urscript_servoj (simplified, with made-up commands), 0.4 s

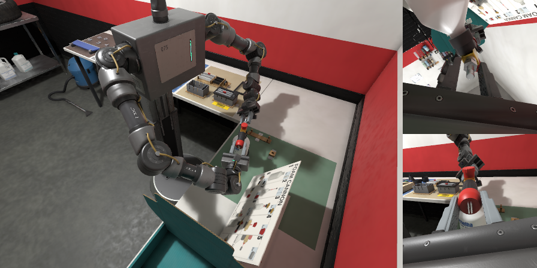R joints 62 19 -95 60 -21 71 32, 501 5 221, -43 90 3, 90 42 15, 36. L joints 32 58 -81 114 14 16 4, 436 142 225, 43 -90 -3, 70 30 65, 31. Torso joints 920. Base. Camera 775 -519 907, -48 49 -73, 72 69 -1
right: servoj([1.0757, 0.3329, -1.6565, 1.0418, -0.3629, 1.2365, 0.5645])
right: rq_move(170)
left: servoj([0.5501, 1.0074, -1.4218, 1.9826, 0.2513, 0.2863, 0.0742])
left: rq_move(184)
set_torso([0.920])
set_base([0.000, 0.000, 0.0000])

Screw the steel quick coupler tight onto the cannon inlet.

right: rq_move(192)
left: servoj([0.4917, 1.0005, -1.3382, 1.9841, 0.2093, 0.2873, 1.0069])
